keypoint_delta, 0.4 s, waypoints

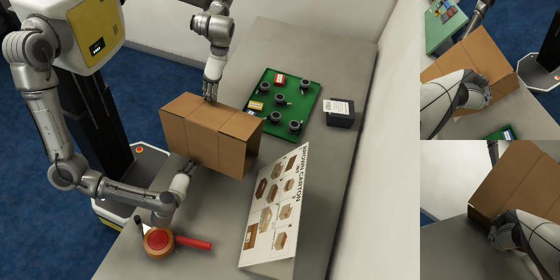R -108 1170 673, 25 79 56, 32 -61 73, 25, tips 26 79 110, 27 121 132, 4 120 136, -14 119 130. L 10 877 935, 16 91 37, 38 -41 83, 28, tips 25 -80 111, 26 -125 130, 5 -123 133, -13 -121 129. Base. Camera 1992, -1 80 60, 100 1 0

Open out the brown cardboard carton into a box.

R502523505466526423476550444t500499502i500499499m500501499r500500500 L503495507499502496502499504t500500500i500501500m502501502r500500500 B500500500
